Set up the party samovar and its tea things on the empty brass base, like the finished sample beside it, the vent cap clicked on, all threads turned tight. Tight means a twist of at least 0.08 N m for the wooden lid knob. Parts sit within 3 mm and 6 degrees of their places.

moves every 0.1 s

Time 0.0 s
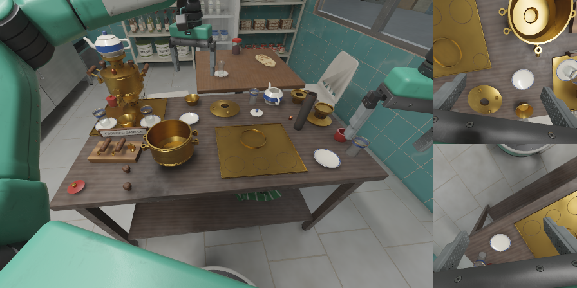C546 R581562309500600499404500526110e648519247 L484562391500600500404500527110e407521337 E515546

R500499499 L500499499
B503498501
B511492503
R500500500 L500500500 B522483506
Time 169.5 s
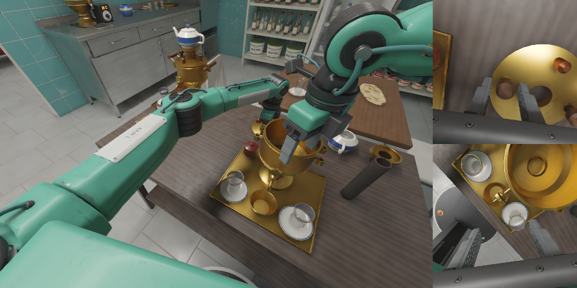C546 R544573312499600500586501552070e628508272 L555631396500600500534500594038e477568343 E515546

L499499499500445500500
L499499498500445499500e503501499
L498499499500445500500
L498498500500446500500
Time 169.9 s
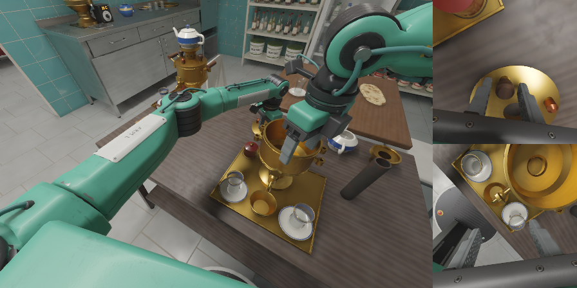C546 R544574312499600500586501552070e628508272 L555631396500600500453500588038e477569343 E515546

L499499499501445500500
L499499499501445500500e503500499
L499499498500446499500
L499498499500446499500
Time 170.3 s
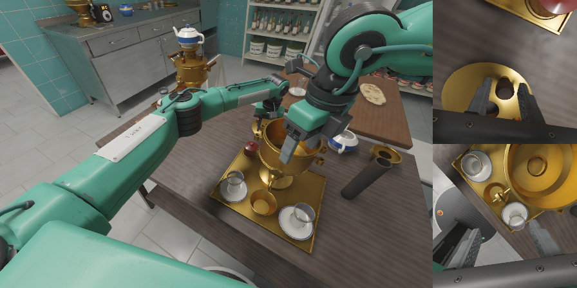C546 R544573312499600500586501552070e628508272 L555631396500600500403500524038e477568343 E515546

L499499499500446500500e504502497
L500499499500445500500
L499499499501445500500e502500498
L498499499501445500500
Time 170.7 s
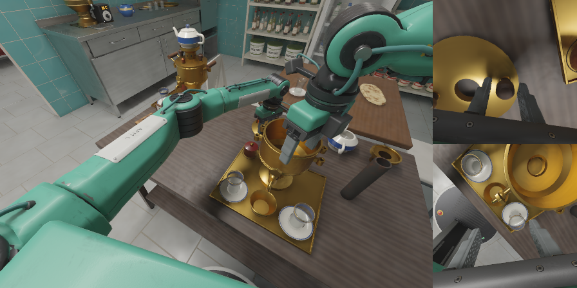C546 R544573312499600500586501552070e628508272 L555631396500600500417500445038e478569343 E515546

L498499499501445499500
L499499499500445499500e504501499
L499499499500446500500
L500498499501450500474
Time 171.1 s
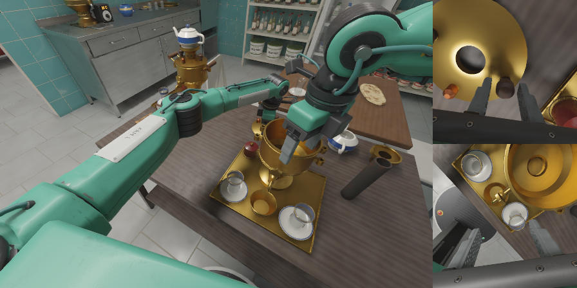C546 R544573312499600500586501552070e628508272 L555631396500600500485500401038e478569343 E515546

L499499499501469499500
L498500499500489500500
L498500499500498500500
hold
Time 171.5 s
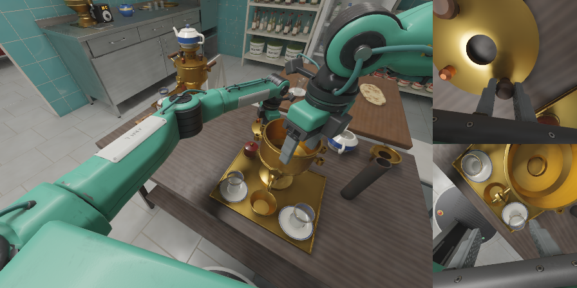C546 R544573312499600500586501552070e628508272 L555631396500600501513501401024e477570343 E515546

hold
L499500499500524500500
L499500499500547500500e504498499
L499500499500554500500
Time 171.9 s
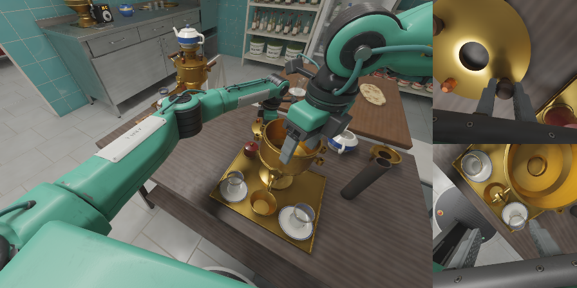C546 R544573312499600500586501552070e628508272 L555631396500600501479501402024e477569343 E515546

L499500499500555500500
L499500499499555500500
L499500499500555501500e504499498
L499500499500555501500
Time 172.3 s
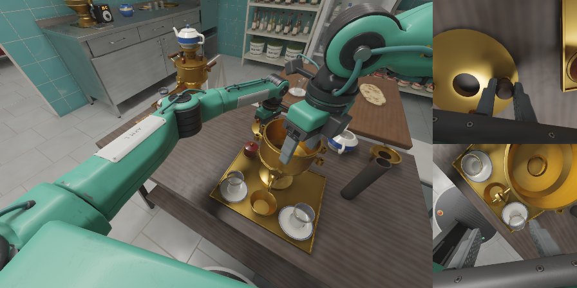C546 R545573312499600500586501552070e628508272 L555631396500600501413501450024e477569343 E515546

L499500499499552501500
L499500499499539500500
L499500499500526500500
L499500499500519500500
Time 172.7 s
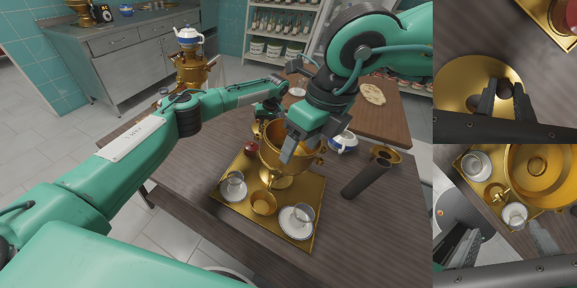C546 R544573312499600500586501552070e628508272 L555631396500600501400500508024e477569343 E515546

L499500499500518500500
L499500499500518500500e505499499
L499500499500520500500
L499500499500533500500
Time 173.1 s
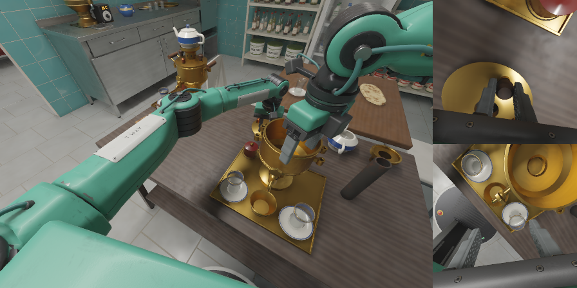C546 R544573312499600500586501552070e628508272 L555631396500600501407500536024e477569343 E515546

L499500499500547500500
L500500499500553501500e505498497
L500500499500555501500
L500500499500555500500
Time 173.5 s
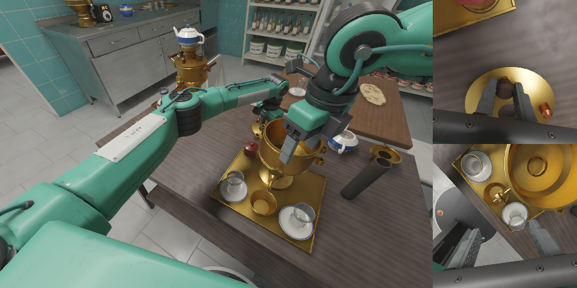C546 R545573312499600500586501552070e628508272 L555631396500600500458500591024e477568343 E515546

L499500499500554500500
L499500499500555500500e504498499
L499500498500555501500
L499500498500555501500
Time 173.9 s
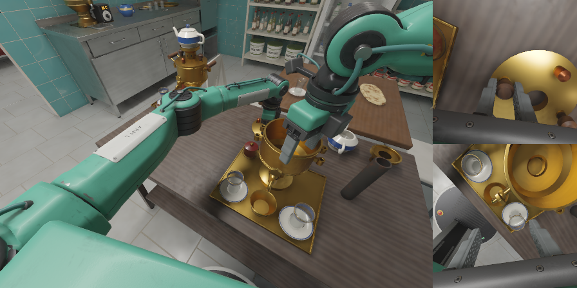C546 R544573312499600500586501552070e628508272 L555631396500600501539499592024e477567343 E515546

L499500498500554500500
L499500499499555500500
L499500499499555501500e507500497
L499500499500555500500
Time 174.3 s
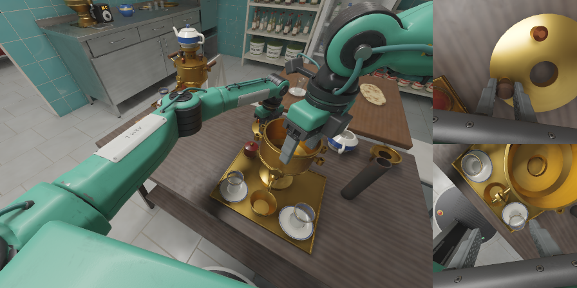C546 R544573312499600500586500552070e628508272 L555631396500600500594500533024e478567343 E515546

L499500499500554500500
L499500498500555501500
L499500498500551501514e504500497
L499500499500531500500
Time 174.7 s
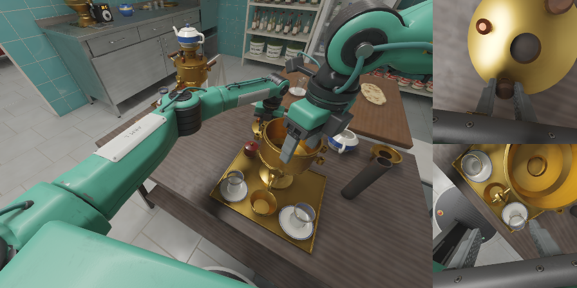C546 R544573312499600500586501552070e628508272 L555631396500600500589500454034e477568343 E515546

L499499499500511500500
hold
L499498499500496500500
L499498499500476500500
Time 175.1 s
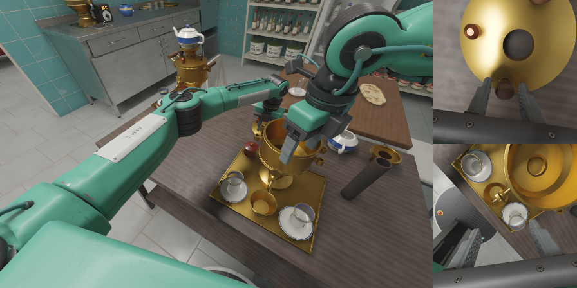C546 R544573312499600500586501552070e628508272 L555632396500600500585500448038e477568343 E515546

L499498499500456500500
L498499499500447500500e504498499
L498499499501445500500
L499498500501445500500
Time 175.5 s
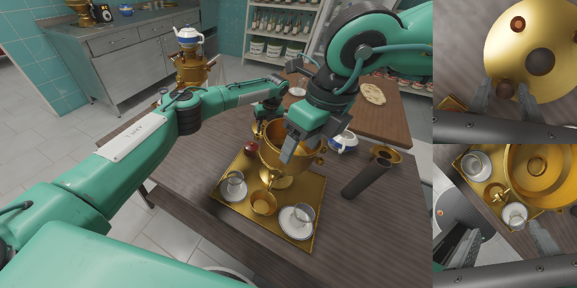C546 R544573312499600500586501552070e628508272 L555631396500600500598500519038e477567343 E515546

L499499499500445500500
L499500499500445500500
L499499499501445499500e503500500
L498499499501445500500
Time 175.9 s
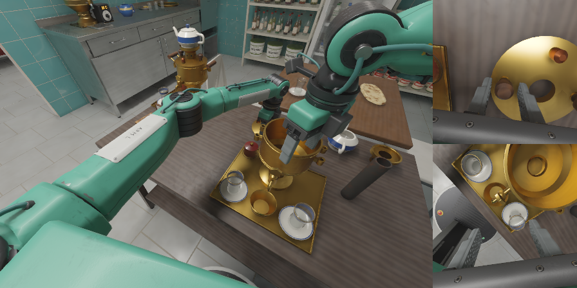C546 R544573312499600500586501552070e628508272 L555632396500600501551500586038e477568343 E515546

L498498499500445500500
L499499498500445499500
L499499499500445500500e504500498
L499499499500445500500
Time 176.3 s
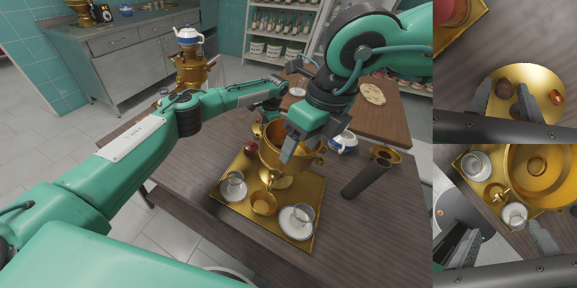C546 R544573312499600500586501552070e628508272 L555631396500600500471500596038e478568343 E515546

L499498499501445500500
L499499499500445499500
L498499499500445499500e504500500
L499499499500445500500
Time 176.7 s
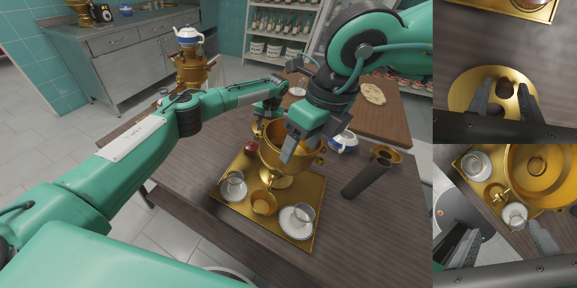C546 R544573312499600500586501552070e628508272 L555631396500600500409500542038e477568343 E515546

L499498499501445500500
L499499498501445500500
L498499499500449500474e503499498
L499499499500468499500
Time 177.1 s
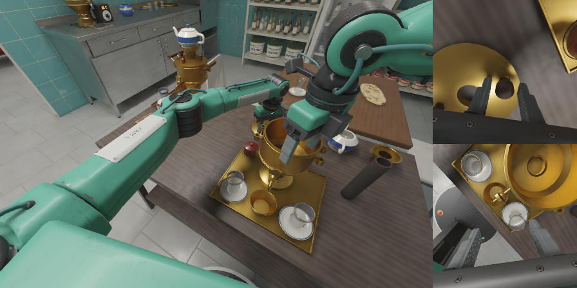C546 R544573312499600500586501552070e628508272 L555631396499600500407500463035e478569343 E515546

hold
hold
L499499499500500500500
hold
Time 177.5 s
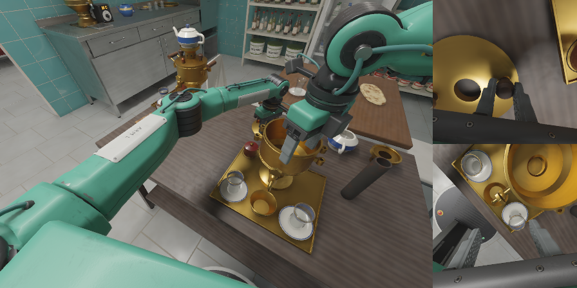C546 R544573312499600500586501552070e628508272 L555631396500600500411500454024e478568343 E515546

hold
hold
L499499499500522500500
L499499499500544500500
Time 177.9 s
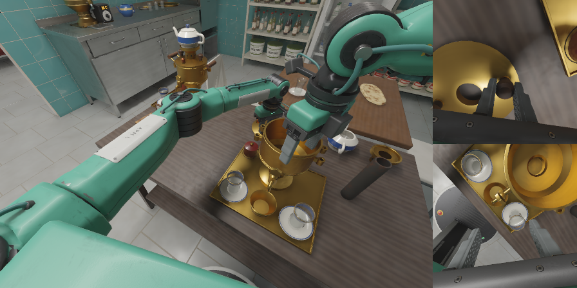C546 R544573312499600500586501552070e628508272 L555631396500600500403500475024e478569343 E515546

L499499499500551500500
L499499499500552500500
L498499499500551500500e504499500
L498500499500551500500
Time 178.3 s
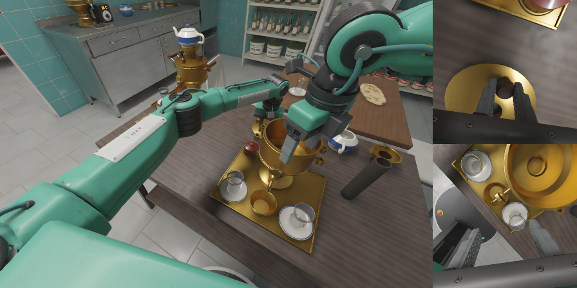C546 R544573312499600500586501552070e628508272 L555631396500600501414500551024e477569343 E515546

L498500499500551500500
L499500499500551501500
L499500499500551501500e507499498
L499500499500552500500
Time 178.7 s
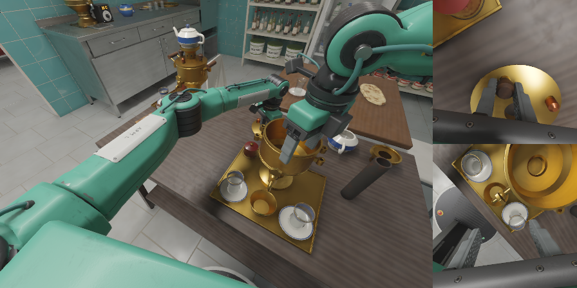C546 R544573312499600500586501552070e628508272 L555632396500600501475500597024e477569343 E515546

L499501499500552500500
L499501499500550501500
L499501499500541501500e506498498
L499501499500532500500
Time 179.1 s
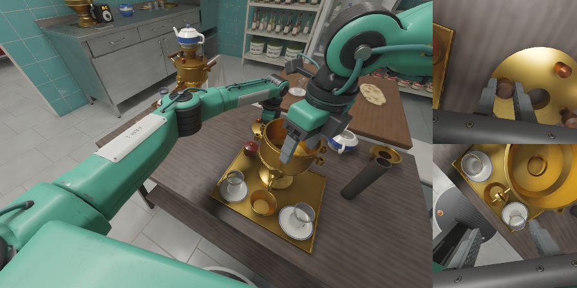C546 R545573312499600500586501552070e628508272 L555631396500600501541499591024e477568343 E515546

L499501499500528500500
L499502499500528500500
L499502499500527500500
L499502499500527501500
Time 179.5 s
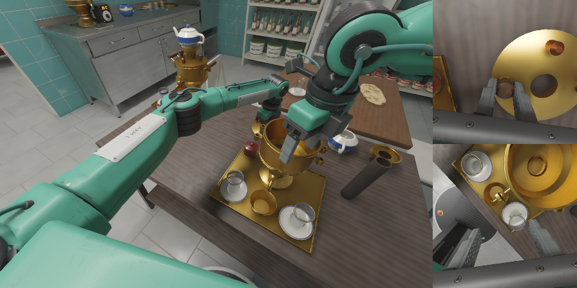C546 R544573312499600500586501552070e628508272 L555631396500600501575499567024e477568343 E515546

L499503500500528500500
L499503500500528500500
L499503499500527500500
L499503499500525500500e504500499
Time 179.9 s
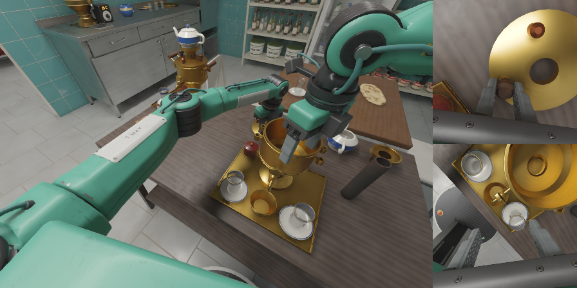C546 R545573312499600500586501552070e628508272 L555632396500600501595499531024e477569343 E515546

L499504499500516500500
L499503499500506500500
hold
hold
L499499499
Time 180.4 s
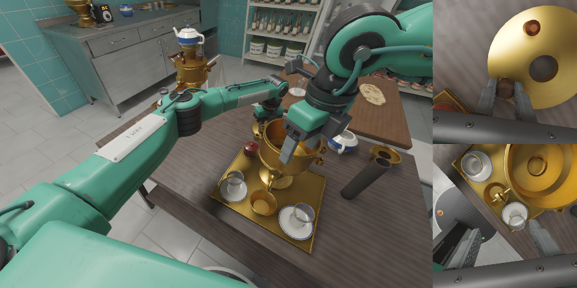C546 R545573312499600500586501552070e628508272 L555632396500600501598500522024e477568343 E515546

hold
hold
hold
L499499499500500500513
hold
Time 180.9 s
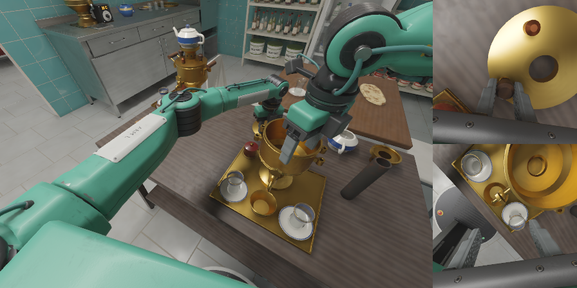C546 R544573312499600500586501552070e628508272 L555632396500600501598500522024e477568343 E515546

hold
hold
L499497499
L499492498
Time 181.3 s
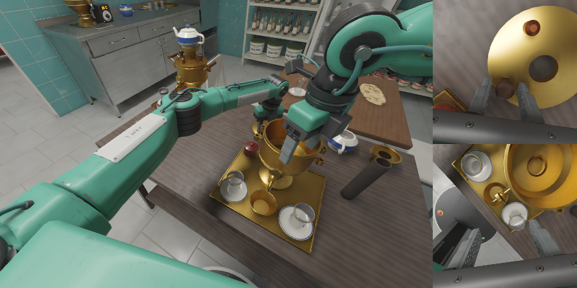C546 R544573312499600500586501552070e628508272 L555631396500600501598500522037e477568343 E515546

L499482498
L496467499500498500503
L487459500500493500500
L470459502500485500500
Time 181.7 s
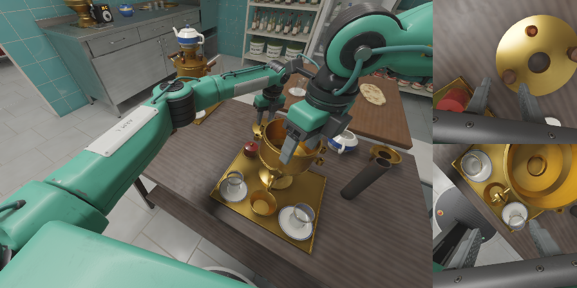C546 R544573312499600500586501552070e627508272 L551617396500600501596500529040e473562345 E515546

L454468503500477500500e452484514
L442483504500470499500e443490513
L434493505499465500500e437496508
L432498505499464500500
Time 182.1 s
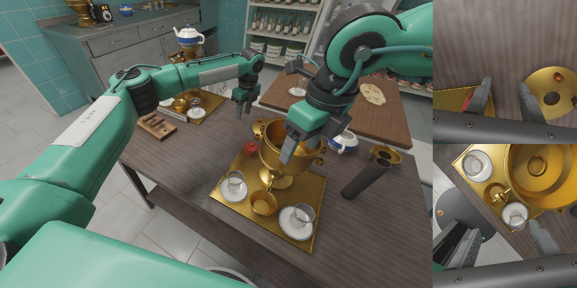C546 R545573312499600500586501552070e628508272 L526610398500600501572500569040e448557350 E515546

L433498505500464500500
L433498504500465500500
L433498504499465500500e447501493
L433498504499464500500e449499490
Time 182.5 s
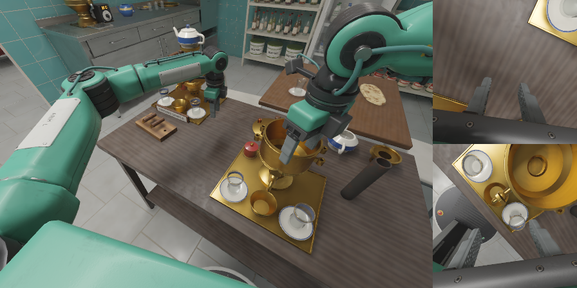C546 R545573312499600500586501552070e628508272 L496610401500600500526499597040e421558349 E515546

L435498504500465500500e452498487
L435499504500465500500e454501485
L435497505500465500500e457502483
L434496505500465500500e460501482
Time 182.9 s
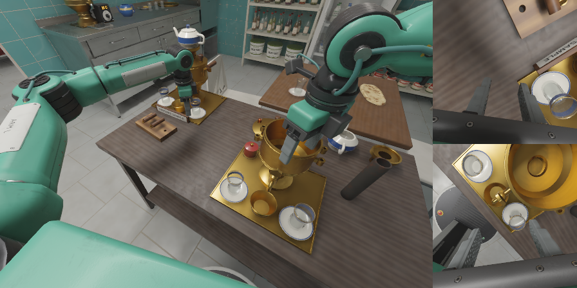C546 R545573312499600500586501552070e628508272 L468609403501600501472499596040e400557342 E515546

L435498504499465500500e464500481
L435498504499465500500e467500481
L440500504500468501500e471501481
L453508503500475501500e480503486
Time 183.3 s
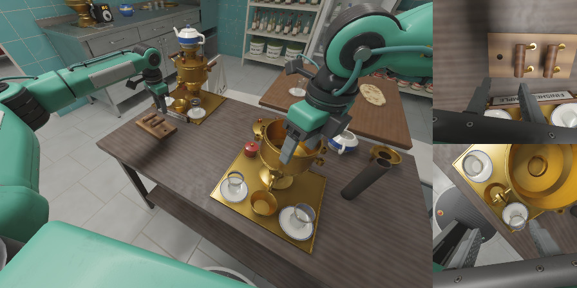C546 R545573312500600500586500552070e628508272 L441610406500600500430500571040e384557333 E515546

L470514501500483500500
L486515500500492500500
L496512500500497501500
L500505499
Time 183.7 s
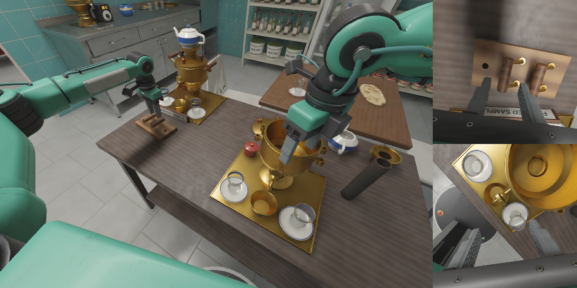C546 R545573312500600500586500552070e628508272 L435616406500600500421500562040e380560330 E515546

hold
hold
hold
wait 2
L502499499
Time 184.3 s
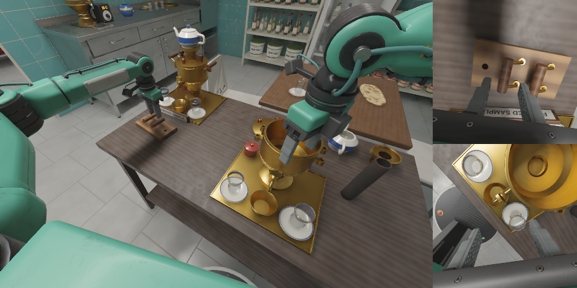C546 R545573312500600500586500552070e628508272 L435616406500600500422500562040e380560330 E515546

L503499499
hold
L501498499
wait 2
L500505499
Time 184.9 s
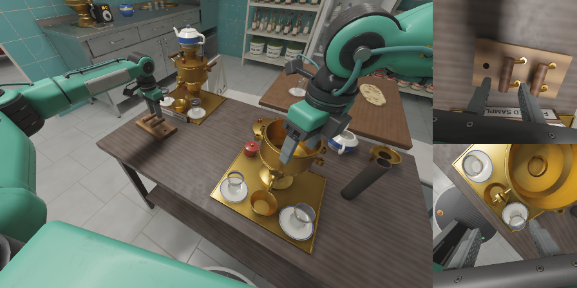C546 R545573312500600500586500552070e628508272 L435616406500600500422500562040e380560330 E515546

L500512499500501500500
L499520499
L499524500
L500521500
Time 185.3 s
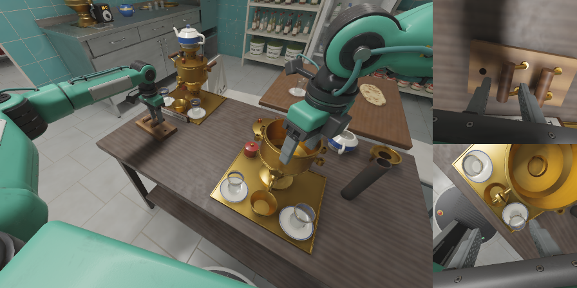C546 R545573312500600500586500552070e628508272 L435625407500600500422500563040e381563330 E515546

L501513499
L501506498501500500500
hold
hold
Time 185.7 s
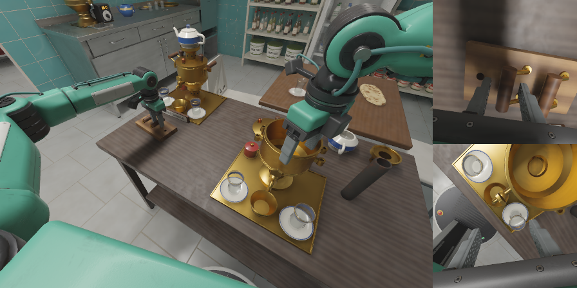C546 R545573312500600500586500552070e628508272 L435629407500600500422500563040e381565330 E515546

L500498499500500500467
hold
hold
hold
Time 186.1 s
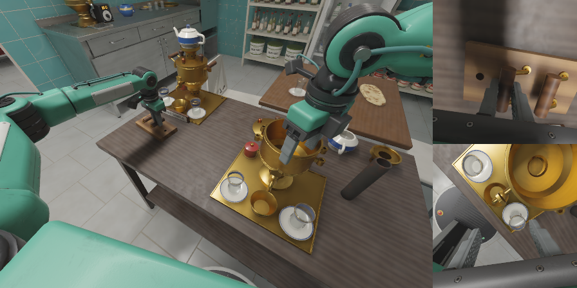C546 R545573312500600500586500552070e628508272 L435629407500600500422500563018e381565330 E515546

hold
hold
R506499495500502500500 L501491499
R514498490500504500500 L501482499
R526495481500507500500 L503468498e502487503
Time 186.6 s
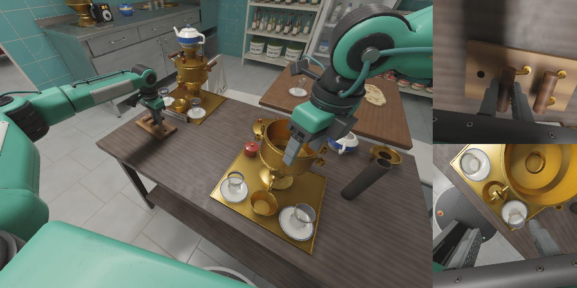C546 R547573310500600500587500549070e631508269 L435625406500600500422500563018e381564330 E515546

R537494473500511500500 L507457496e502483502
R546493467500514500500 L519451489e504485503
R551492464500515500500 L532454481500499499500e508485506
R553492463500516500500 L544463475e512488509
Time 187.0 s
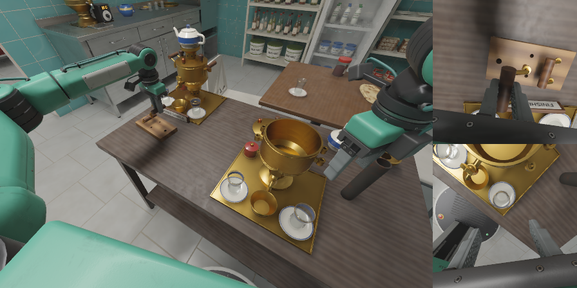C546 R566570297499600500595500531070e645513248 L443606402501600501422500562018e381556331 E515546

R553492463500516500500 L550472472499499500500e515490510
R553492463500516499500 L554477470499499500500e520491513
R551494464499515499500 L554478469e523491514
R541501471499512499500 L555477469500498499500e526491515
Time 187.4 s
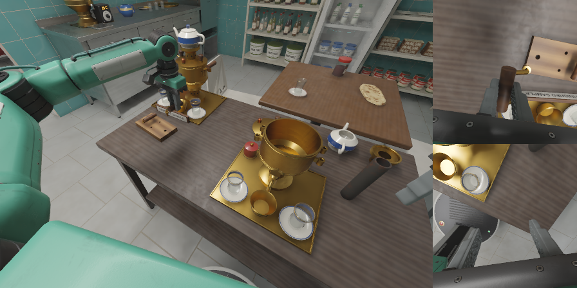C546 R588567282499600500600501508070e657528220 L465595390500600500421500561018e389552336 E515546

R529509479499509499500 L554477470e530491516
R515513489499505499500 L553478471499499499500e534487516
R505512496 L553478470499499499500
R501507498 L553478470
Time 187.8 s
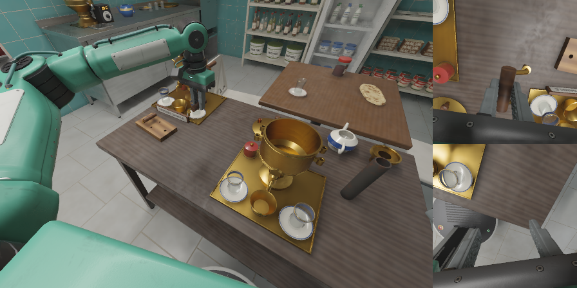C546 R596572276500600500600500499070e659538211 L489586376501600500419501559018e402546343 E515546

L553478470500499499500
L553477470500498499500e544485511
R499499499 L552477469e544483508
L552478470499499499500e547484506
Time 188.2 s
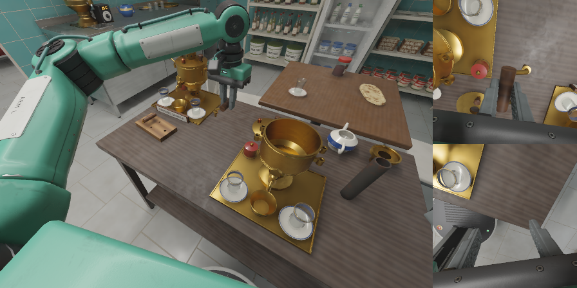C546 R596573276500600499600500499070e659538211 L513576363502600500418501558018e421540347 E515546

L552478470499499499500e550486504
L552477470500499499500e550483500
L553478470500498499500e552483497
L552478470e553485494
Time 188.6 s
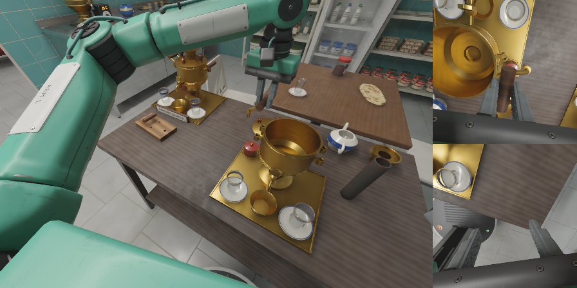C546 R596573276500600499600500499070e659538211 L536567350502600499417502556018e444532347 E515546

L552477469500499499500e553484490
L552478470500499499500e553485486
L553480469500499499500e554486482
L553489469500499499500e554491480
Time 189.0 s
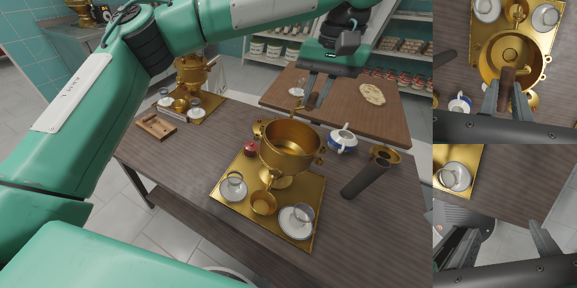C546 R596573276500600499600500499070e659538211 L560558336502600498416503554018e468525341 E515546

L550501471500498499500e549498480
L541518477e539507485
L530532483
L516538490
